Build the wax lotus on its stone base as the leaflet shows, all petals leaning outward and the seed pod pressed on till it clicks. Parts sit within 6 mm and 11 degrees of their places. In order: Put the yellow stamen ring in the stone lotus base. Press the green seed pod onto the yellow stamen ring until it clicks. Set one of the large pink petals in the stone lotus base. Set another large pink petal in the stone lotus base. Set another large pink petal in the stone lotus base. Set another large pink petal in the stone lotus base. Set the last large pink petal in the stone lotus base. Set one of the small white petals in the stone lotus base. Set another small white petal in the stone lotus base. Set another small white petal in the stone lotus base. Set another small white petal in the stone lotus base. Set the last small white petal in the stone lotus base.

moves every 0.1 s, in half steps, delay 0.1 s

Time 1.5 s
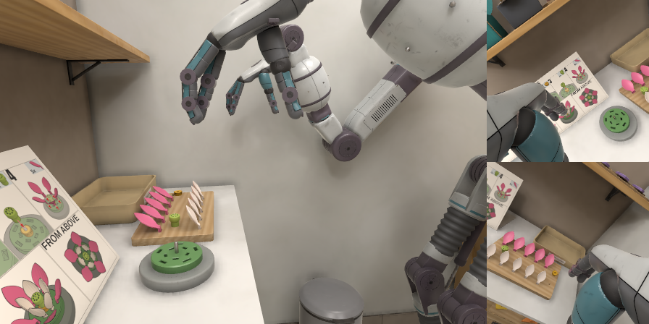C512 R506511503499600500400499499119t521486652i530630654m506630655e592547538 L499506365500600500600500501119t521513652i530370654m506370654e613518339

hold
Li499500500m500502500
Li497500500m500524498
Li494500500m500554482
Li493500499m502567454
Lm503550448
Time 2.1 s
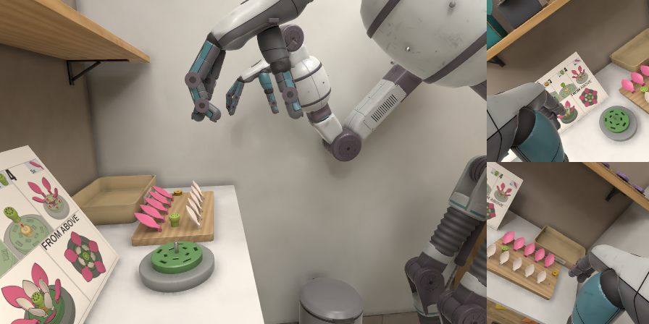C512 R506511503499600500400499499119t521486652i530630654m506630655e592547538 L499506365500600500600500501096t521514652i524372653m506423636e613518339

Lm502522462
hold
Lm500502492
Lm500501494
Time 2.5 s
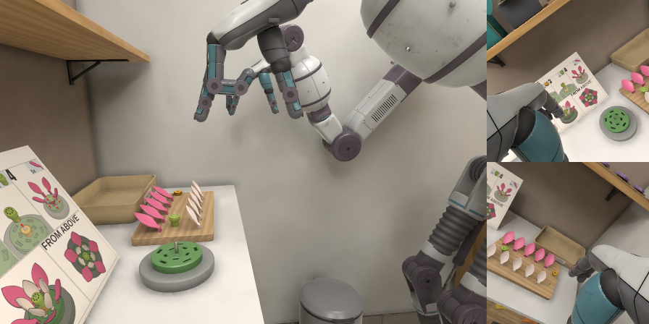C512 R506511503499600500400499499119t521486652i530630654m506630655e592547538 L499506365500600500600500501083t521514652i522375654m508445598e613518339

B500501499
B499503496
B497507491
B495510487
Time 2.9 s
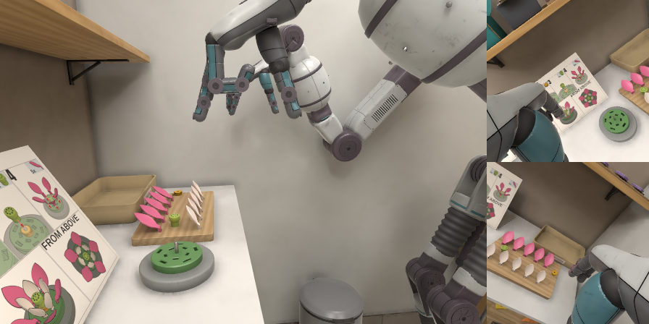C512 R506511505499600500400499500119t521486652i530630654m506630655e593547538 L498506366500600500600500499083t521514652i522375654m508446593e612518339

B494514483
B493517480
B491520475
B490522472
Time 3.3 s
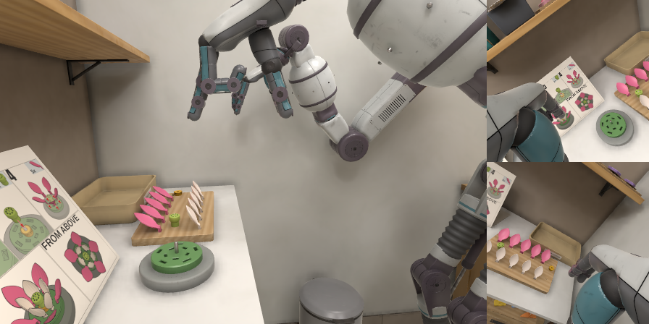C512 R511511507499600500400499505119t521486652i530630654m506630655e598547537 L496505369500600500600500494083t521514652i522375654m508446593e608518337

B489525468
B489528465
B488531462
B487533460
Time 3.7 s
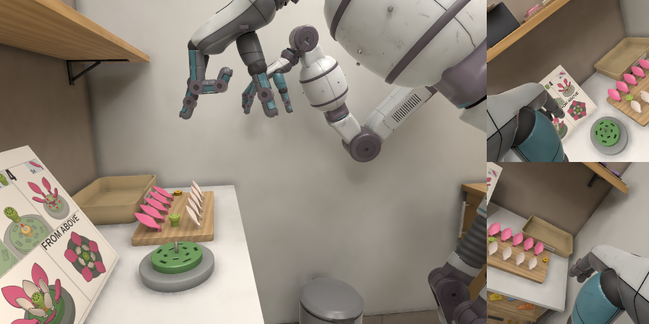C512 R521511513499600500401499517119t521486652i530630654m506630655e612547532 L490505378500600500599500483083t521514652i522375654m508446593e597518332

B486534458
B485535456
B485537454
B485538452
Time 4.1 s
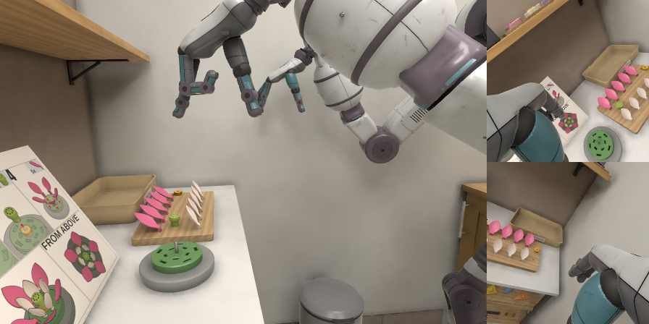C512 R533511518499600500404499530119t521486652i530630654m506630655e626547524 L484505388500600500595499470083t521514652i522375654m508446593e584518329

B485539451
B484540451
B484540451
B484539451
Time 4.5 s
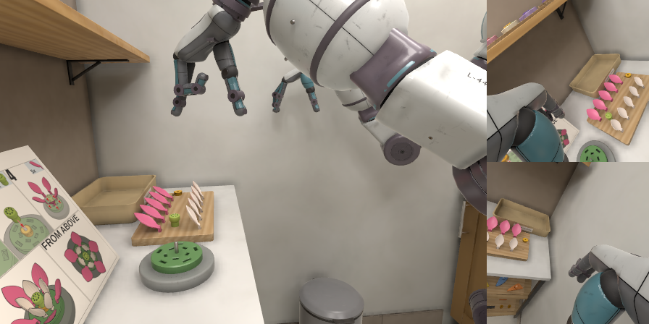C512 R547511522499600500410499544119t521486652i530630654m506630655e640547514 L480506401501600500590499456083t521514652i522375654m508446593e569518327

B484539452
B485538453
B486537454
B486535456
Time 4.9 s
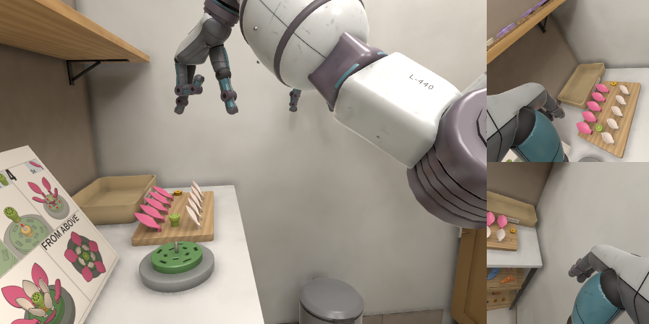C512 R562510523499600500417499556119t521486652i530630654m506630655e652547502 L477505413500600500582500443083t521514652i522375654m508446593e555518327

B486534458
B487532460
B487530462
B488528465
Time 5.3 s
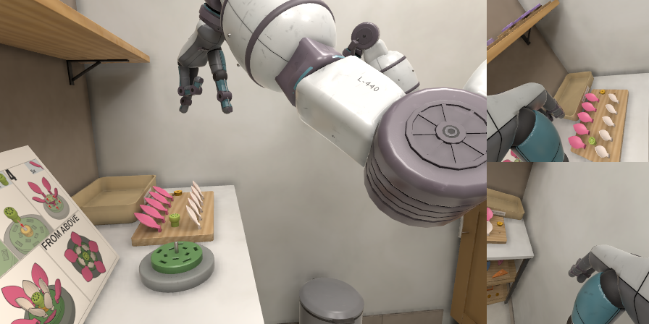C512 R574511523499600500425499566119t521486652i530630654m506630655e661547491 L476506424500600500575500434083t521514652i522375654m508446593e543518329

B490525469
B491522472
B492519476
B493516480
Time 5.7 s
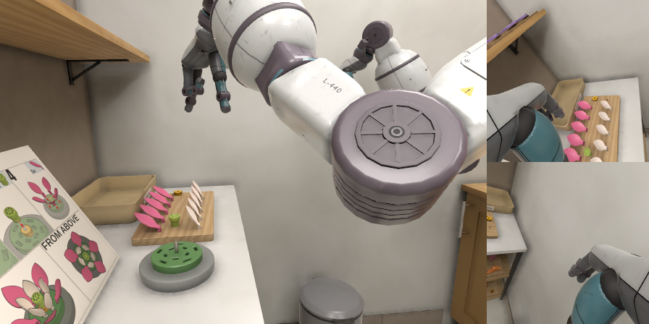C512 R582511522499600500431499572119t521486652i530630654m506630655e666547483 L476506432500600500569499427083t521514652i522375654m508446593e535518332

B494513484
B495510487
B497507492
B499503496
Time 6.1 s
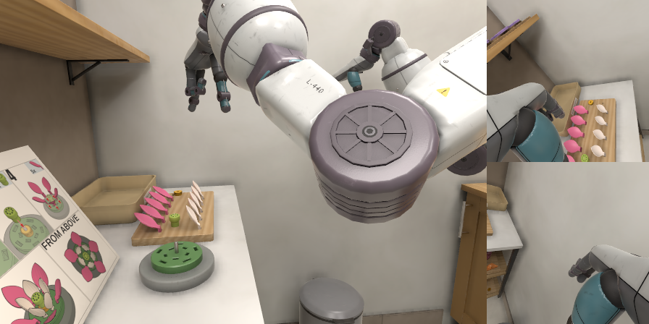C512 R586511521499600500434499575119t521486652i530630654m506630655e668547479 L477506435500600500566500425083t521514652i522375654m508446593e532518333

hold
hold
hold
hold
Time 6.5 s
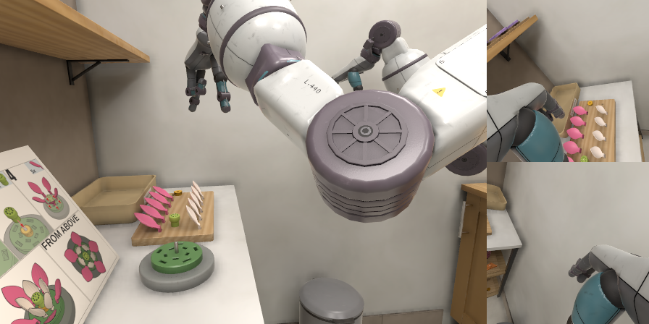C512 R586511521499600500434499575119t521486652i530630654m506630655e669547478 L477506436500600500566500425083t521514652i522375654m508446593e531518333

hold
R500504500 L500506500
R500522500498500499500e498520499 L500524500498500499500e496512495
R500544500e510536520 L500544500e492530491
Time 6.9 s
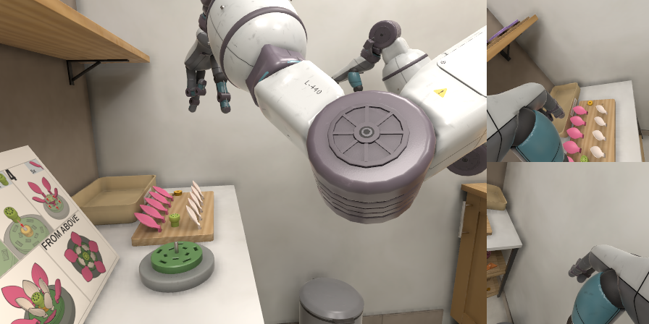C512 R586511521499600500434499575119t521486652i530630654m506630655e669547478 L477506436500600500566500425083t521514652i522375654m508446593e531519333

R500558500498500499500e541538562 L500558500498500499500e487544491
R499552502e559526588 L499552502e487544491
R503546502e549520578 L499544502500500500500e489542492
R503538500e530522560 L503536500e489540494
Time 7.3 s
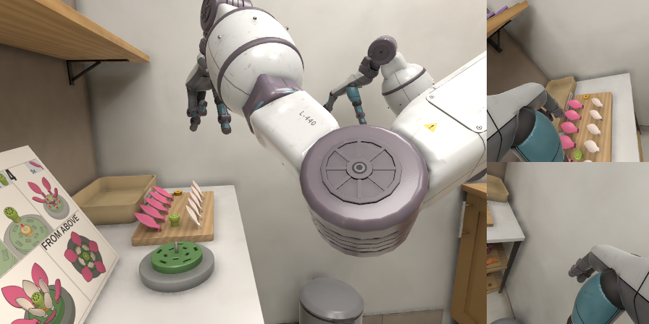C512 R586526521501600500434501575119t521486652i530630654m506630655e679556493 L477520436501600498566498425083t521514652i522375654m508446593e529529330

R500530500e519522549 L500532497e489536494
R500528500e515522541 L498532499502500501500e488534493
R499524502e507524535 L500526500e488530493
R499514502502500501500e496520529 L500512500502500501500e485522497
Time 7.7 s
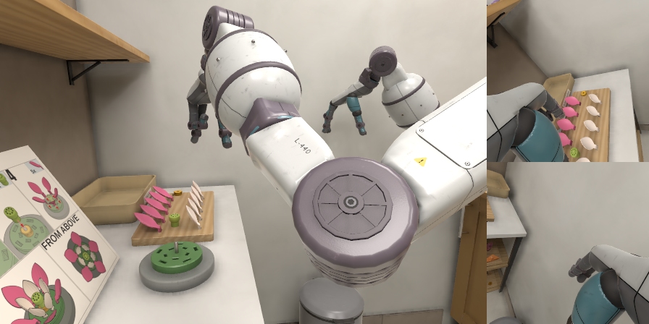C512 R586532521500600500434500575119t521486652i530630654m506630655e682560500 L477527436501600499566499425083t521514652i522375654m508446593e527535329

R500500500e494508518 L500500500e490506497
L500496500e497498498
R500496500 Le500496497
hold
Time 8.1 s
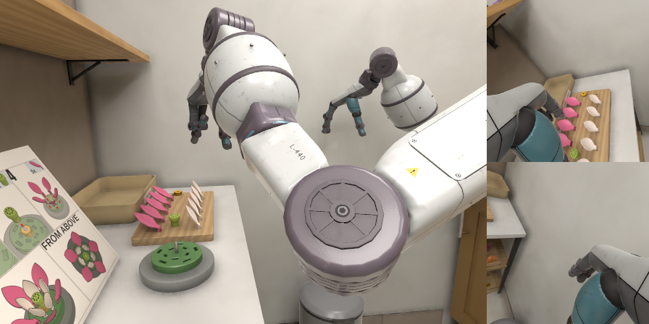C512 R586532521500600501434499575119t521486652i530630654m506630655e681562504 L477527436500600500566500425083t521514652i522375654m508446593e525537328

hold
L486506522500502500500t500498501i499503501
L473514547500506500500t500495501i499506500
L462528569500512500500t500491501i500509500
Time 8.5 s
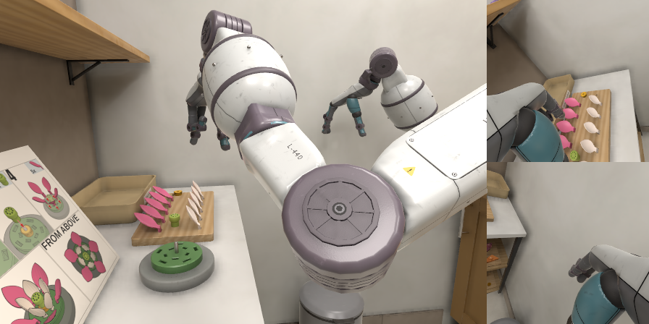C512 R586532521500600501434499575119t521486652i530630654m506630655e681562504 L474528441500600499564499423080t522512652i521379655m508446593e524537333

L454540583500520500500t500489501i500509499
L452544589502524501500t500488501
L452544589502526501500i500505499
L450546588502530501500t500496498i500507500
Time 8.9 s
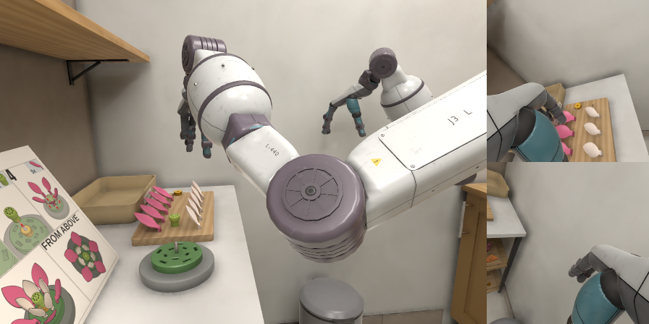C512 R586532521500600501434500575119t521486652i530630654m506630655e681562504 L465536457501600499552498415062t522499654i521388654m508446593e522537345

L449546589503532502500t500494499i500510500
L449546589503530502500t500492500i500511500
L450546588503530502500t500490500i500511500
L450546588503530502500t500489500i500511500
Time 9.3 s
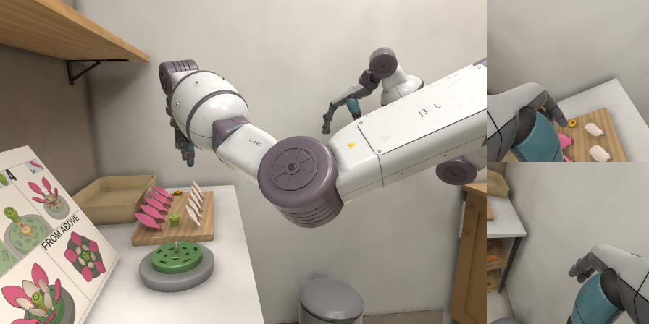C512 R586532521500600501434499575119t521486652i530630654m506630655e681562504 L454546476501600499531499405049t522492653i522399654m508446593e521534364

L452546589502526504500t500489500i501510500
L455540584500520503500t500489500i500505500
L460538575500516503500t500490500i500504500
L467534558502510504500t500498500i500505500m500499499
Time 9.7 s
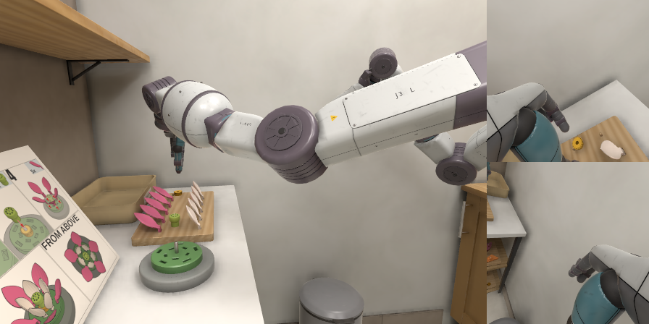C512 R586532521500600501434500575119t521486652i530630654m506630655e681562504 L444555495502600499513499401031t522479653i522409655m508446593e521523388

L476530542502506504500t500502500i500501500m500499500
L486520522t499500500
Lt500497500i500502500
Lt501487498i502512498m500500498
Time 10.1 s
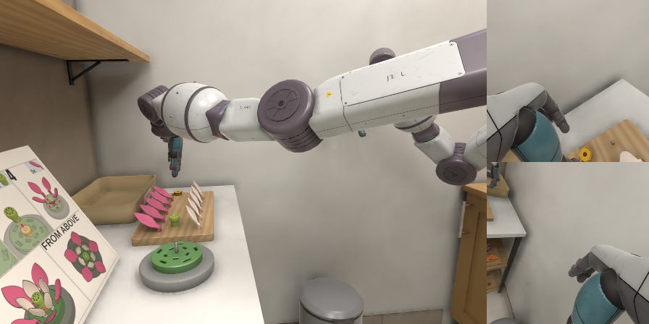C512 R586532521500600500434500575119t521486652i530630654m506630655e681562504 L440560502500600500509500400028t521477653i522411655m508445593e523512403

Lt500498500i499500500m500500501
L499502502t500499500i499497500m500500501
L500520503
L500542503t500501500
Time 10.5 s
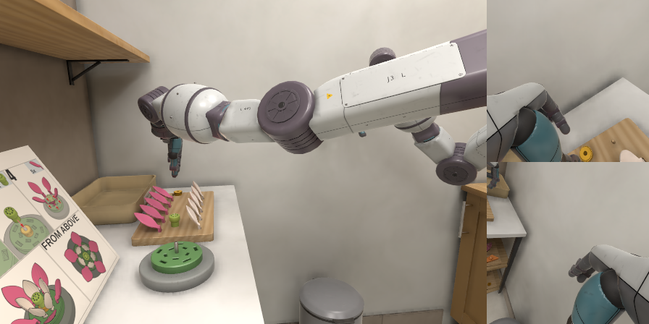C512 R586532521500600500434499575119t521486652i530630654m506630655e681562504 L440561502500600500509500400024t522473653i522412654m508445593e524513404

L500562503
L499566502
L499560502
L500548500
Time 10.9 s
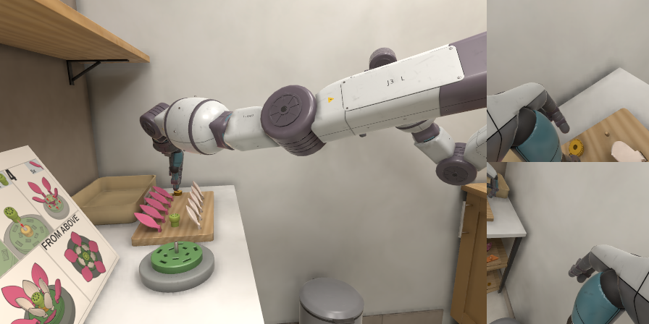C512 R586532521500600500434500575119t521486652i530630654m506630655e681562504 L440574502500600500509500400024t522473653i522411654m508445593e525514406

L502526501
L500510500
hold
hold
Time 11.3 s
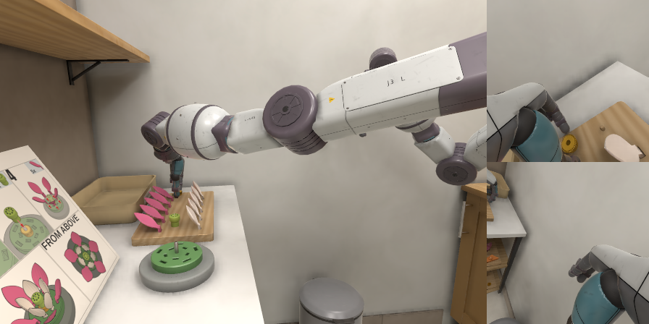C512 R586532521500600500434499575119t521486652i530630654m506630655e681562504 L440578503500600500509500400024t522473653i522411654m508445593e526514408

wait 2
Lt499498500i500502500
Lt500495500i501504500
hold
Li500504500
Lt500496500i500504500
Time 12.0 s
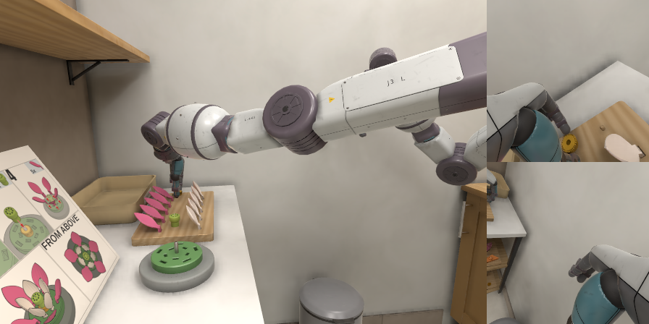C512 R586532521500600500434500575119t521486652i530630654m506630655e681562504 L440578503500600500509500400020t522470653i523415654m508445593e526514408

hold
Lt499496500i500504500
Lt500496500i500499500
Lt500496500
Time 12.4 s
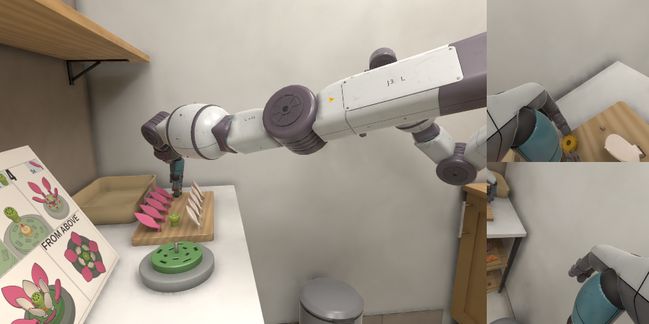C512 R586532521500600500434500575119t521486652i530630654m506630655e681562504 L440578503500600500509500400015t521467653i523418655m508445593e526514408

Lt500496500
Lt500495500
Lt500495500
Lt500495500
Lt500498499i500502500
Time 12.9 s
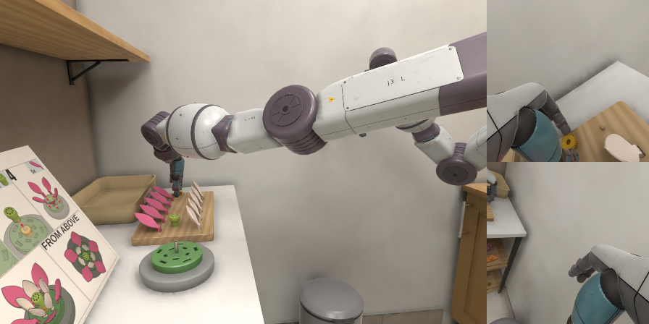C512 R586532521500600500434499575119t521486652i530630654m506630655e681562504 L440578503500600500509500400012t521463654i523416655m508445593e526514408

Lt501492497i501509498m500500497
Lt501486495i502515496m500501496
L500500500t501483495i502517495
L500494500m500500496
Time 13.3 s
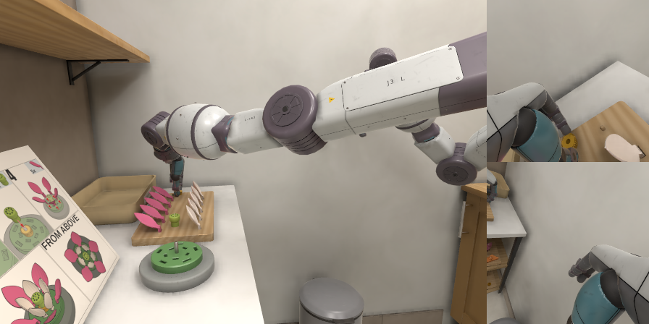C512 R586532521500600500434500575119t521486652i530630654m506630655e681562504 L440578503500600500509500400009t521461652i523418654m508446590e526514408

L501486498m500500496
L501480498m500500496
L500484500t503484496m500500496
hold
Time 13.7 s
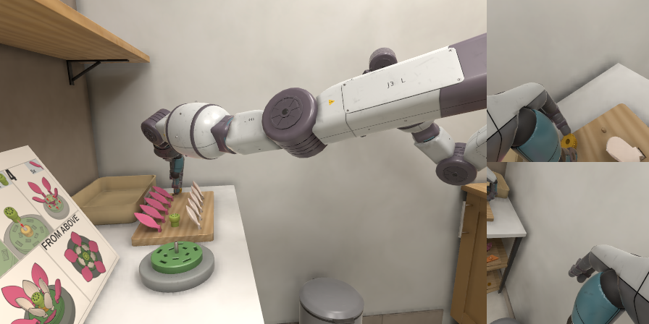C512 R586532521500600500434500575119t521486652i530630654m506630655e681562504 L440576503500600500509500400009t520461653i523418654m508446586e526515406

Lm500500496
hold
Lm500500496
L501492488
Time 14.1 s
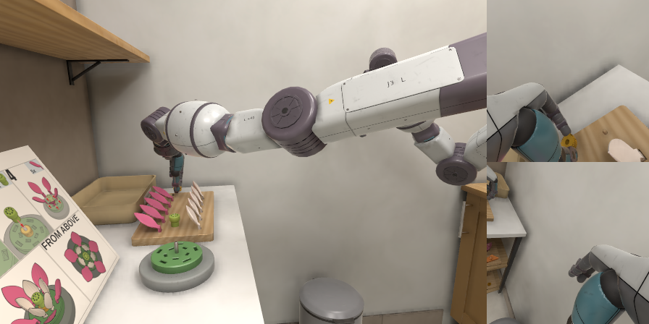C512 R586532521500600500434500575119t521486652i530630654m506630655e681562504 L440575503500600500509500400007t521460653i523419654m508446582e526515406

L507478468
L512470439m500498499
L518470411502500501500
L522476392e489568367
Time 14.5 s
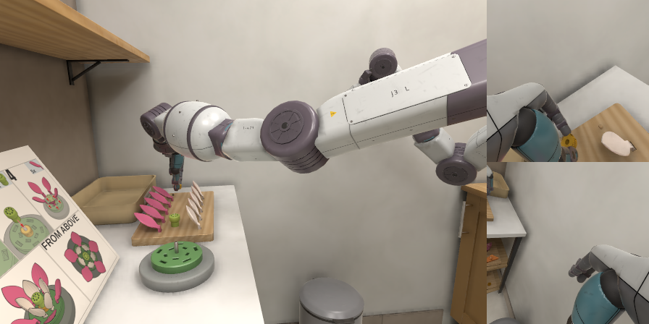C512 R586532521500600500434500575119t521486652i530630654m506630655e681562504 L442571496499600500509500400007t521460653i523419654m508445579e524524395

L525482385
L527482383501502498500
L527484383500502500500
L525482382500500500500
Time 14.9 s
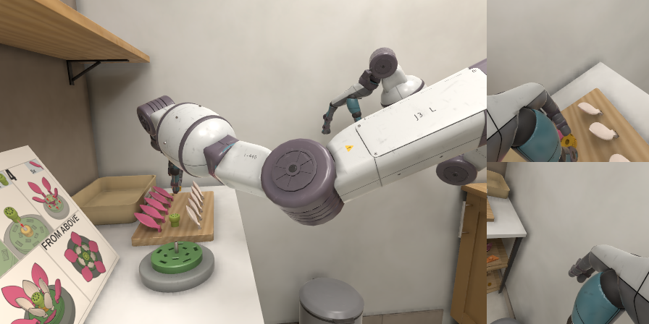C512 R586532521500600500434500575119t521486652i530630654m506630655e682562504 L448566469497600501509501400008t521460653i523419654m508444579e523539360

L525482382500500500500
L525484382
L525484382501500498500
L525482382500500500500
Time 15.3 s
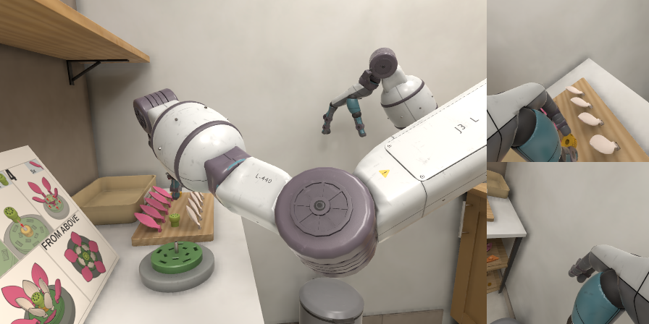C512 R586532521500600500434500575119t521486652i530630654m506630655e682562504 L453562447495600501509502400008t521460653i523419654m508444579e525541340

L525482382500500500500
L524482383500500500500
L524486386500502500500
L523490388
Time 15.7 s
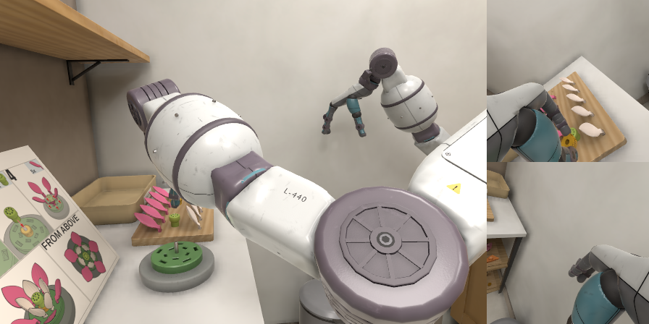C512 R586532521500600500434500575119t521486652i530630654m506630655e682562504 L458559421493600502509503400008t521460653i523419654m508444579e531539313

R500500500500500500500 L521502394
L518516404500500500500
L513536435
L507546468
